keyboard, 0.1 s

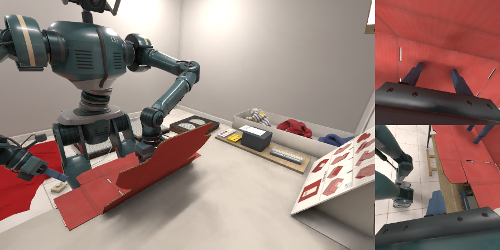R -407 429 504, 67 69 28, 68 -41 -60, 0. L -104 408 553, 0 100 0, -67 0 -74, 70. Base. Camera 1223, 3 37 93, 100 -7 0

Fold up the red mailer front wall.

R> d3 f1 w4
